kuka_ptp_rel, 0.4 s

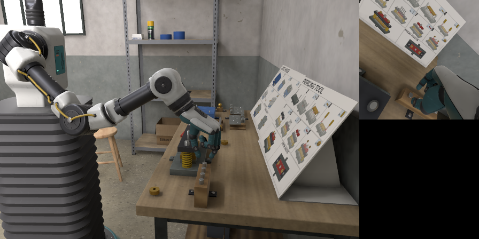R joints 46 22 76 16 -83 2, 629 -408 100, 0 0 -100, 99 -15 0, 11, tips 15 29 125, 15 65 125, 6 43 75, -10 40 66, -21 39 59. Torso joints 333. Base. Camera 572 -1125 411, -2 96 -28, 100 2 -1

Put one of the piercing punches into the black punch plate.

PTP_REL {A1 -2.17, A2 -0.35, A3 -0.29, A4 -0.36, A5 2.87, A6 0.71}
GRIP(11.1)
